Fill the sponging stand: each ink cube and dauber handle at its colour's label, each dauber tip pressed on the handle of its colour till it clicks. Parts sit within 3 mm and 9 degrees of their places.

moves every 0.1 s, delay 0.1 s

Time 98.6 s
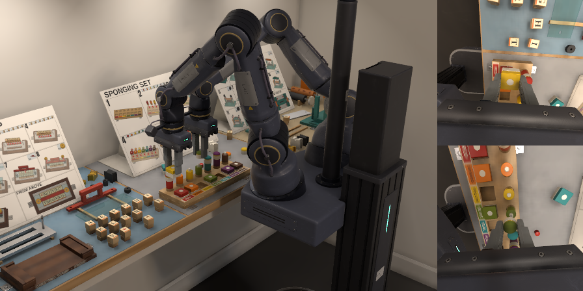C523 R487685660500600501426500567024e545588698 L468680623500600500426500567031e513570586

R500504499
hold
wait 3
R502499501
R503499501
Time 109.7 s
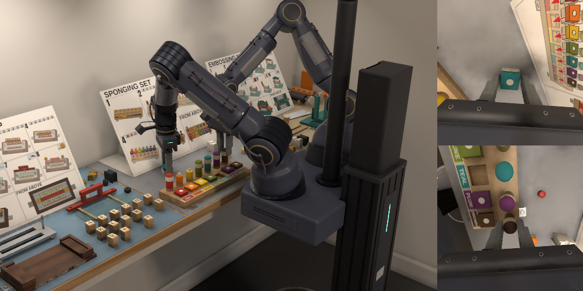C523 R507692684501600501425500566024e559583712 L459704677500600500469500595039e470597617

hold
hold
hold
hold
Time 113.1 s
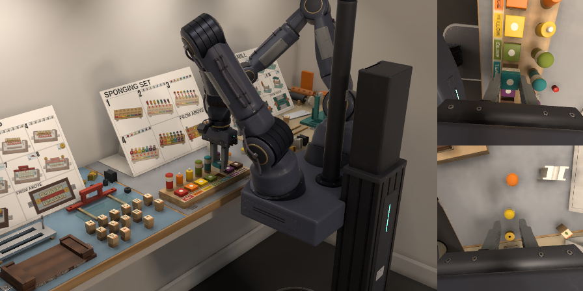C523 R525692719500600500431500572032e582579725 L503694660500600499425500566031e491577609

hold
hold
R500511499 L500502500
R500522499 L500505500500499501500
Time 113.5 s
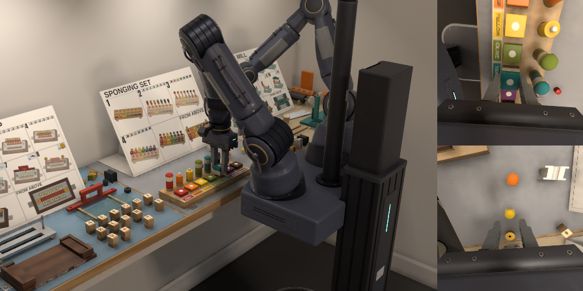C523 R526692719500600500431500572032e582579725 L503695659500600500425500567031e490578610

R501528499 L500508500
R501526500 L500509499
R501521500 L501510499
R501516499 L501510499
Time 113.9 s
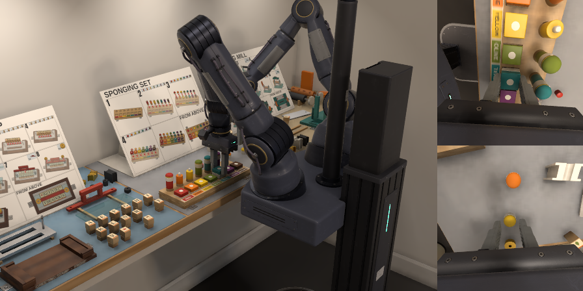C523 R526702719500600500431500572032e575583727 L502698660499600500425500566031e489579613

R501509499
hold
hold
R500499500500501500468 L501500499
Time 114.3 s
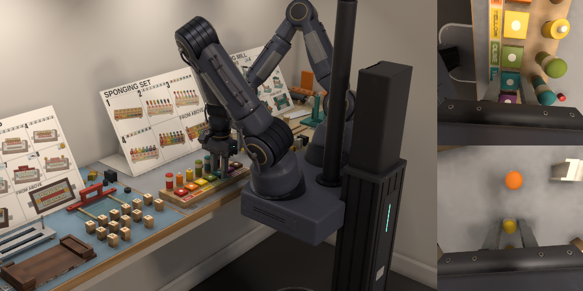C523 R526707718500600500431500572032e571585728 L502701660499600500425500566031e487580615

hold
R501500499500500500500
R501500499
hold
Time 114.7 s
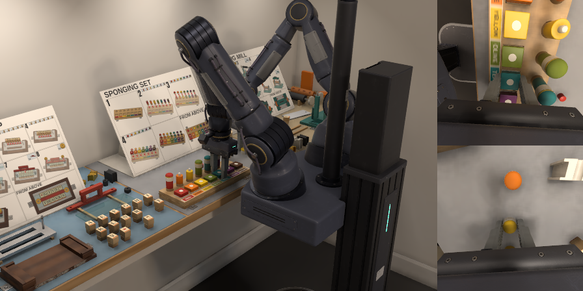C523 R525706719500600500431500573024e571585728 L502701659499600500425500566031e487580615

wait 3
L500499500500500500510
L500499500500500500508
hold
L501500499
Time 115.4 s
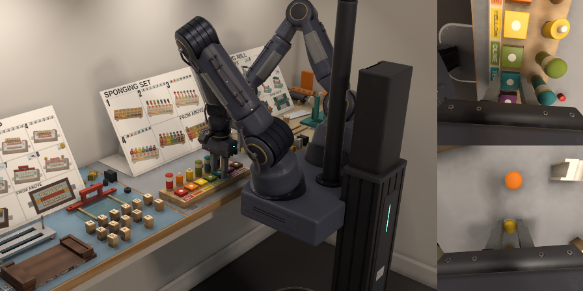C523 R526706718500600500431500573024e571585728 L502701660499600500425500566031e487580615

hold
hold
R501496500 L501495500
R501488500 L501486500
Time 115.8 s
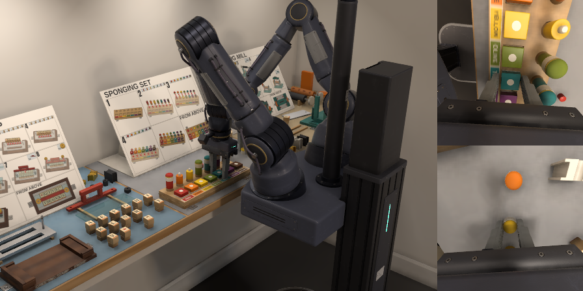C523 R526706718500600500431500573024e571585728 L502701659499600500425500566039e487580615

R502479500 L500476500
R504471501 L500466500
R509465504 L502461507
R516461508500499500500 L504460520
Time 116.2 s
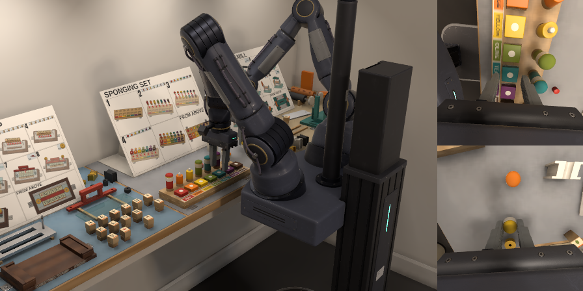C523 R526699719500600500431500573024e578581727 L502692660499600500425499566039e492576607

R524464514500498500500 L507466535
R532474519500497500500 L508477544e488507526
R538483523500496500500 L509486551500500500494
R541492523500496499500 L509493553
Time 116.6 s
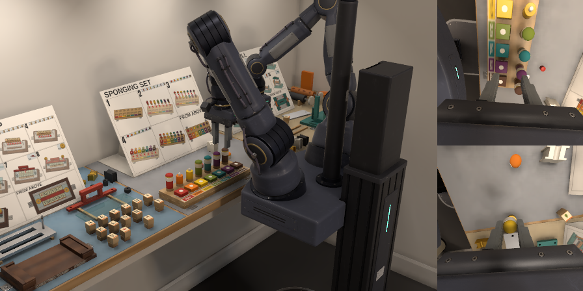C523 R535685724499600500429499571024e595575723 L504678672499600500425500566039e494575609

R537498520500496499500 L510499554
R528500516500497500500 L510505553
R517499510501498500500 L508514547501500499500
R508499504 L507526540
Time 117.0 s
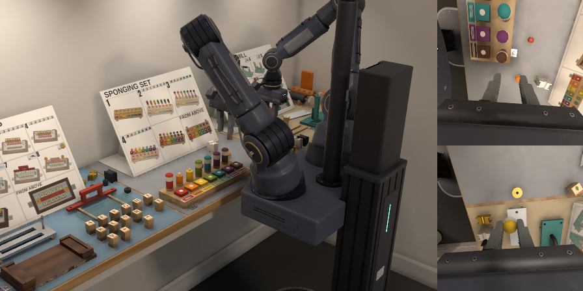C523 R550683733500600500426500567024e607572719 L508677695499600499425500566033e489582629

L505532528
L503531515
L501521504
hold
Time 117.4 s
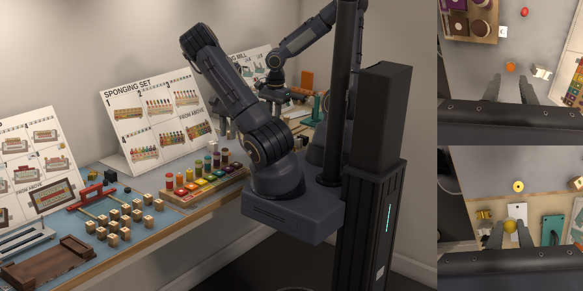C523 R552683735500600500425499566024e609572718 L510689708500600499425501566033e488590645

L500501499
hold
L500500499500501500500
hold
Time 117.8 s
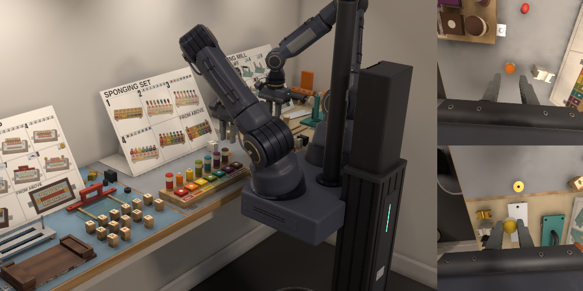C523 R552683734500600501425499566024e609572718 L510692708500600500425500566033e488591646

hold
L501510499
L501521498
L501527498
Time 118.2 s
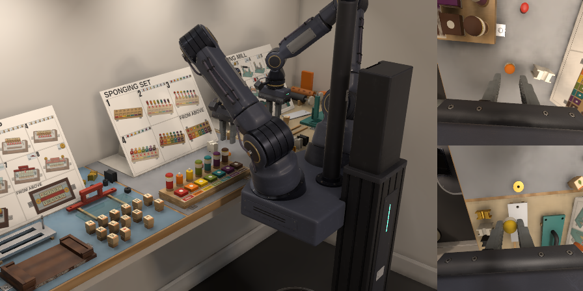C523 R552683734500600501425499566024e609572718 L510693708500600500425500566033e487592647

L500526499
L500522499
L500516499
L500509499
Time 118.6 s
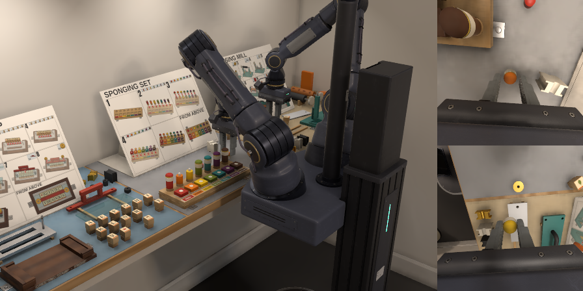C523 R552683734500600501425499566024e609572718 L510704708500600500425500566033e487596652

hold
hold
L501499499500500500467
hold
hold
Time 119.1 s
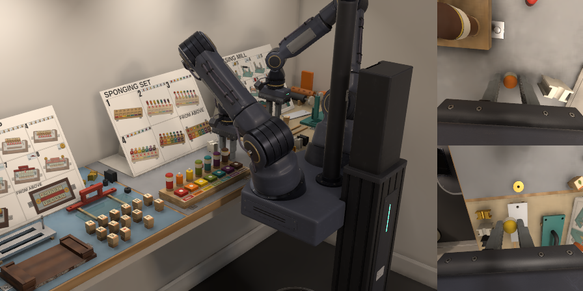C523 R552683734500600501425499566024e609572718 L510706708500600500425500567033e487598653

hold
L500499499
hold
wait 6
L500491498e497498495
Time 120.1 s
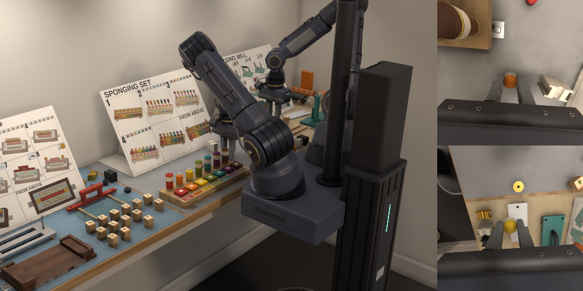C523 R552683734500600500425499566024e609572718 L510706708500600500425500567024e487598653

L500481498
L500471499
R500499497 L498465497
R493497490 L491461487
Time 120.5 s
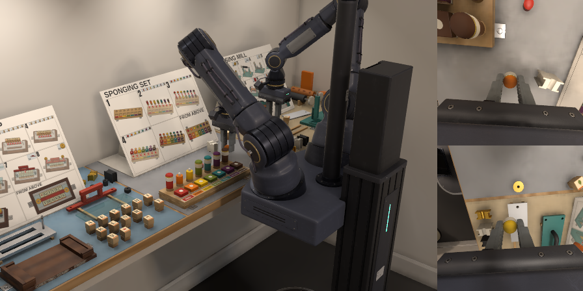C523 R552683734500600500425500566024e609572718 L510698708500600500425500567024e486595649

R484496481 L483465474
R474496470 L476473464
R467497462 L472483458
R464498459 L470490456
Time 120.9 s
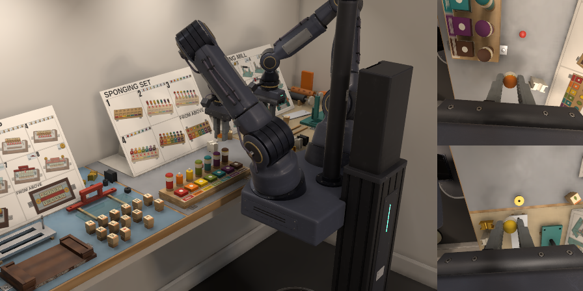C523 R544682726500600501425499566024e605572719 L502685697500600500425500567024e486586634

R463499458 L469494455
R465499459 L470497455
R464499459 L470498455
R465499459 L470499455
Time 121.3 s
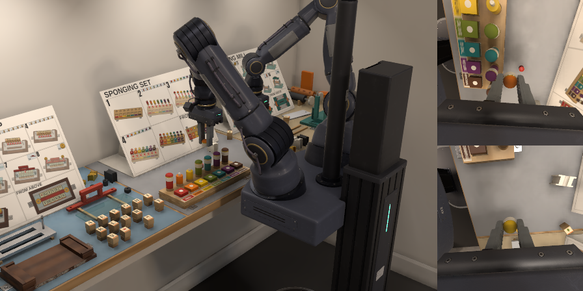C523 R529681708500600501425500566024e591574720 L490683678500600500425500567024e486581615

R465500459 L470499455
R464500458 L469499455
R465500459 L470499455
R465499459 L470500455500499501500
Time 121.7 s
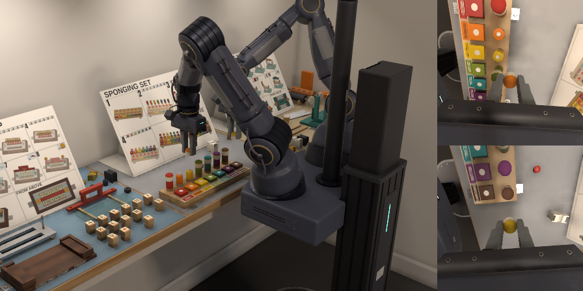C523 R514681691500600501425500566024e574577717 L477683659500600500425500567024e491577600

R465499460 L470500456
R465500460 L470499456
R465500460499500500500 L469499456
R466500460 L471499456
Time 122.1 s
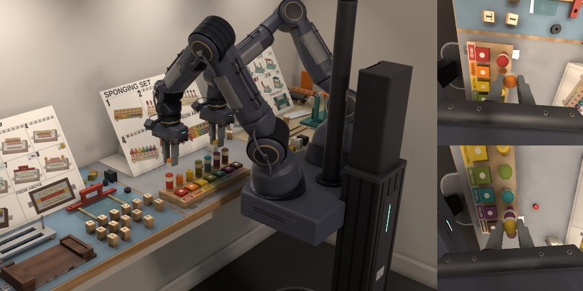C523 R499682674500600501425500566024e558581708 L464683640500600500425500566024e497575590

R465501460e467520477 L470499456
R466503460 L471499456
R469506464 L473499459
R478511474 L478499466
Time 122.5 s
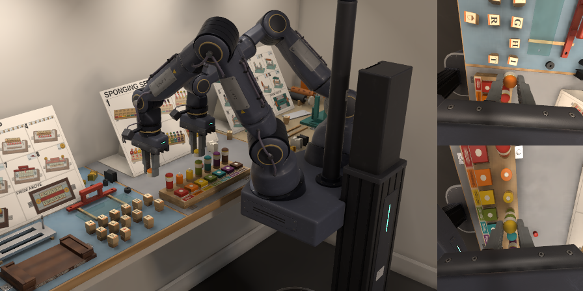C523 R484683657501600500425501566024e544590698 L451683622500600500425500566024e500575586

R489515487 L485499477
R497511496 L493499489
L498499496
hold
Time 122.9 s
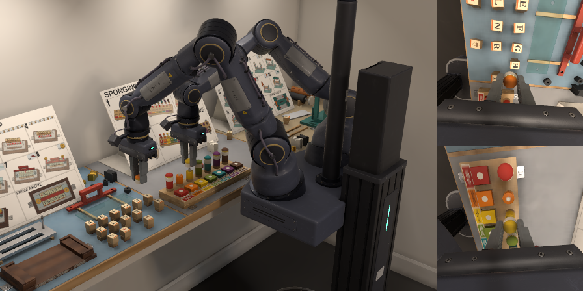C523 R479687651500600500425500566024e538596691 L445683613500600500425500566024e500575585

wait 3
L502499501
R502499501
L502498501
R502499500
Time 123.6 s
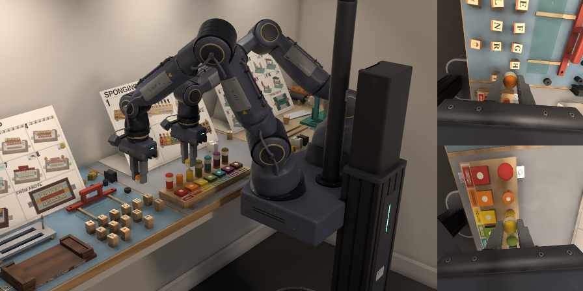C523 R479687652500600500425500566024e538595692 L445683613500600500425500566024e500575585

hold
hold
R501502500
R501506500
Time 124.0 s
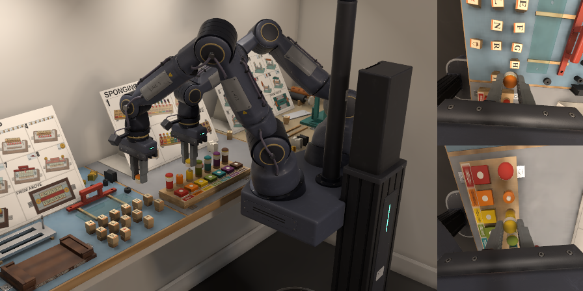C523 R479687652500600500425500566024e538595692 L445683614500600500425500566024e500575585

R502509501
R502510501
R501510500
R501511500
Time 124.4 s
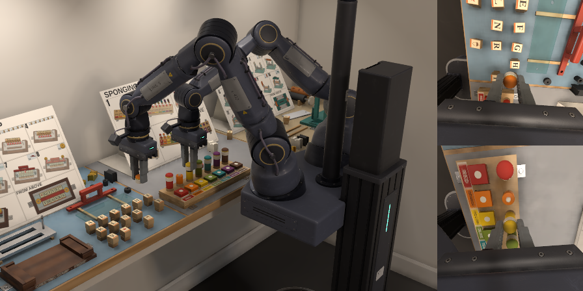C523 R479691652500600500425500566024e537596692 L445683614500600500425500566024e500575585

R502510500
hold
R502503500
R502501500
R502500500 L501499500
hold
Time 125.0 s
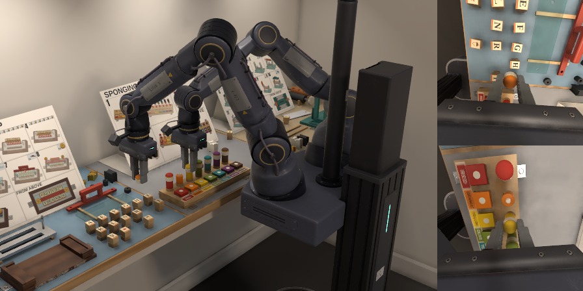C523 R479692652500600500425500566024e536597691 L445683614500600500425500566024e500575585

hold
R502500500501499500510
R502500500501499500508
R501500500500500500500
hold
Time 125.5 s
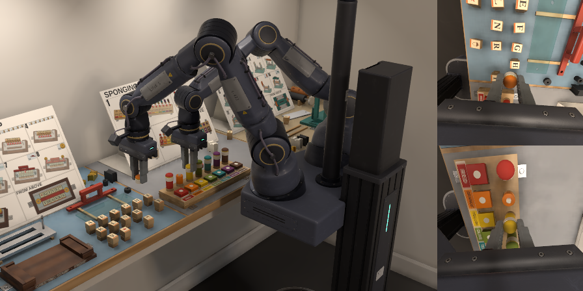C523 R479692652500600501425499566024e536597691 L445683614500600500425500566024e500575585

hold
hold
R502495500 L505499505
R502487500 L513499513
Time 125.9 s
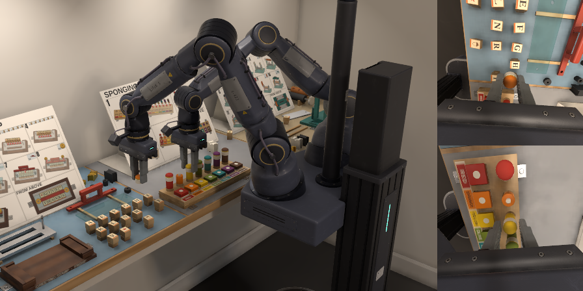C523 R479692652500600500425500566032e536597691 L445683614500600500425500566024e500575585

R505481504 L522499522
R511479511 L529499531
R520484521 L534499537
R527489529 L536499539e499500503
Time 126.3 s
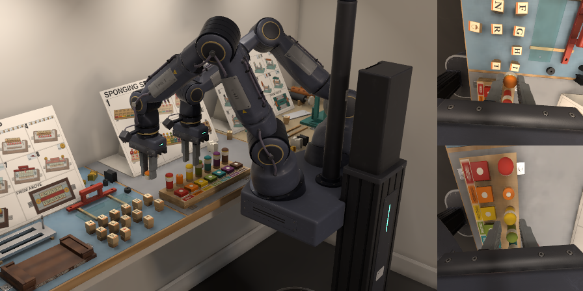C523 R481686654500600500425500566032e540593693 L453683622499600500425500566024e502574586

R531494534 L535500538
R533496536 L534502536
R534498537 L529506531
R533500536 L519512520
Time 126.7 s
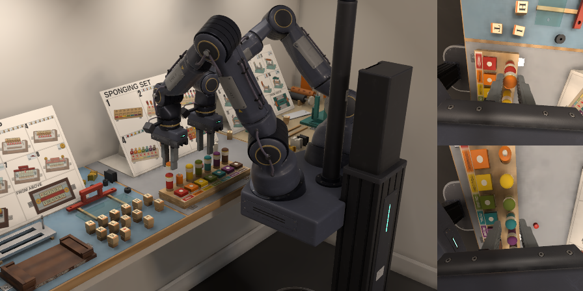C523 R493683667500600500425500566032e551585703 L467683638499600500425500566024e501574588

R529501531 L510512510501500499500
R522503523 L504506503
R515503515
hold
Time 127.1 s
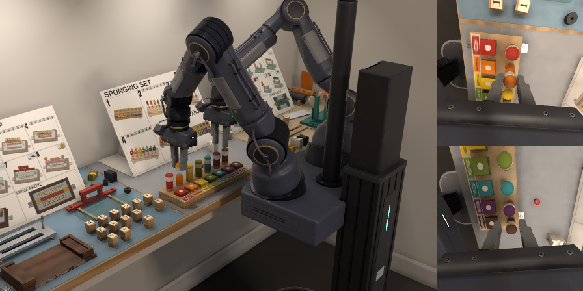C523 R504683680500600500425500566032e561581711 L472687644500600500425500566024e496576591

hold
hold
hold
hold
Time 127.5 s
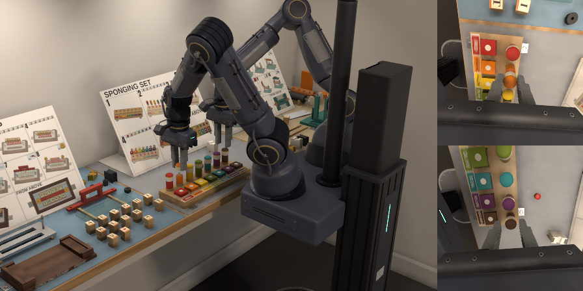C523 R506684682500600500425500566032e562580712 L472687644500600501425500566024e496576591

L501503500499501501500
L501507500
L501509500499500501500
L501510499
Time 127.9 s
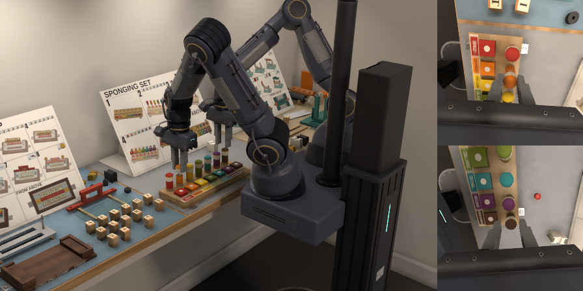C523 R506684682500600500425500566032e562580712 L472689644500600500425500567024e495576592

L501510499
L502511500
hold
hold
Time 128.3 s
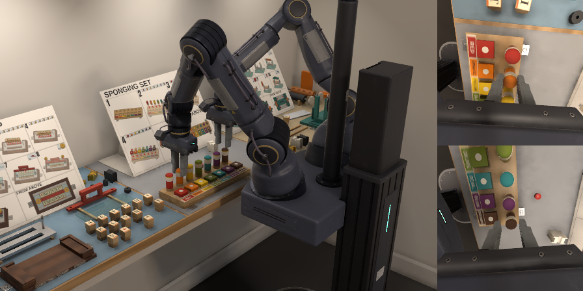C523 R506684682500600500425500566032e562580712 L472692644499600499425500566024e492578593

R501499500 L501502499
L501500499
hold
L501500499
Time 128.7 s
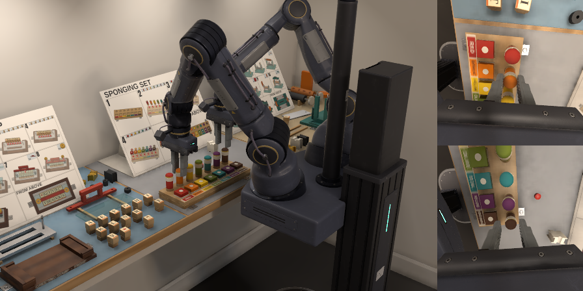C523 R506684682500600500425500566032e562581712 L472692644499600499425500566024e492578593

hold
hold
L501500499499500500510
L501500499499500500508
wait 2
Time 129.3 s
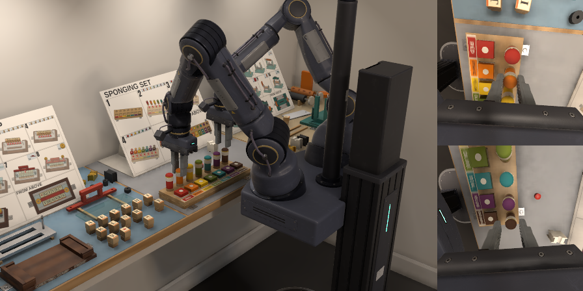C523 R506684682500600500425500566032e562580712 L472692644499600499425500567030e492578593

hold
hold
R502495500500500500528 L501495500
R502486501 L501488500
R505476503 L501480500
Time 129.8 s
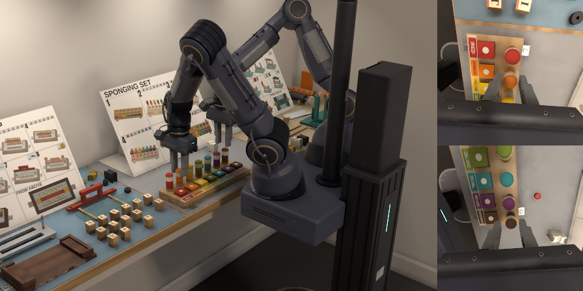C523 R506683682500600500425500566032e563580712 L472691644499600498425501566032e492578593

R511469506 L501474499
R519471510 L499467495
R528481515 L497461491
R529491515 L494464484501500500528
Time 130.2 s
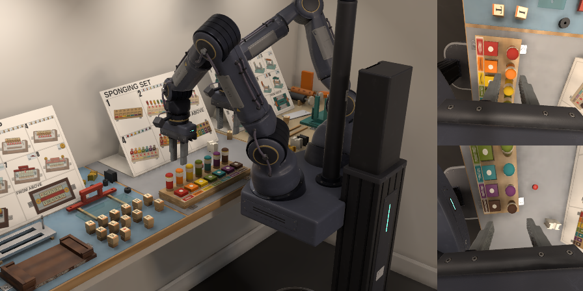C523 R511671685500600500425500566060e572576713 L471679642499600499425500566032e501574590

R523497512 L490474474
R514499508 L489486471
R507500504 L490494475
L493499484499500500500
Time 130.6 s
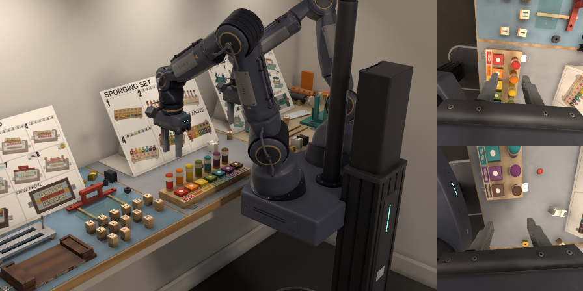C523 R519670690500600500425500566060e583573714 L467670632499600500425500566050e514570586

L498500492
hold
hold
L501499500
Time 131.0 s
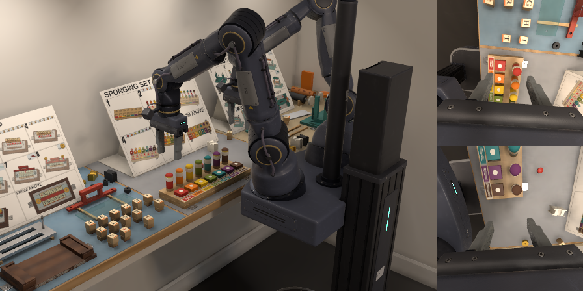C523 R519670690500600500425500566060e583573714 L466670629499600499425500566060e515569585

hold
hold
hold
hold
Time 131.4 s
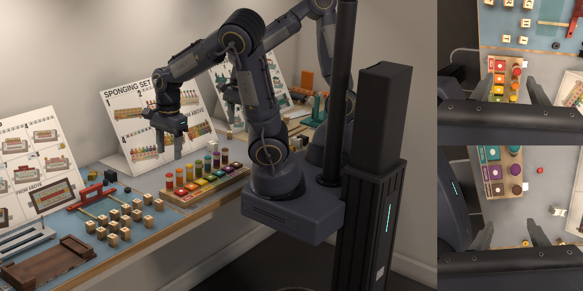C523 R519670690500600500425500566060e583573714 L466670629499600499425500566060e515569585

hold
hold
hold
hold
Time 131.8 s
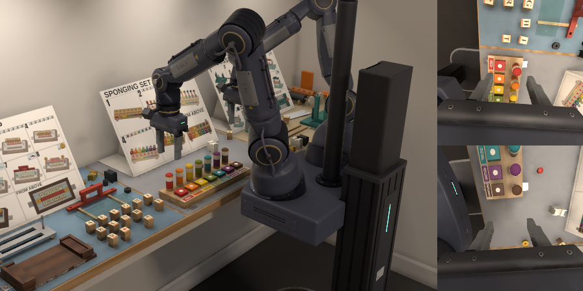C523 R519670690500600500425500566060e583573714 L466670629499600499425500566060e515569585

done
